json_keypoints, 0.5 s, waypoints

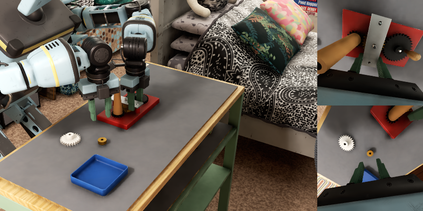R 555 -170 919, 0 0 -100, 56 83 0, 36. L 558 23 861, -1 0 -100, 1 100 0, 39. Base. Camera 1229 -1043 1592, -41 76 -50, 87 49 2
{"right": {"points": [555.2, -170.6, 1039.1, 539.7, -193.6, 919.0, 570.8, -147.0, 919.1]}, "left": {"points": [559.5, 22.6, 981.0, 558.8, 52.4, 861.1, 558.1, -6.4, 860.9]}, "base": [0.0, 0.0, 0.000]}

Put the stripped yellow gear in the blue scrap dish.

{"right": {"points": [553.2, -159.7, 1044.8, 538.9, -181.0, 924.7, 567.7, -137.8, 924.9]}, "left": {"points": [559.5, 23.9, 1009.1, 558.8, 48.7, 889.2, 558.2, -0.6, 889.1]}, "base": [-0.6, 0.4, 0.000]}
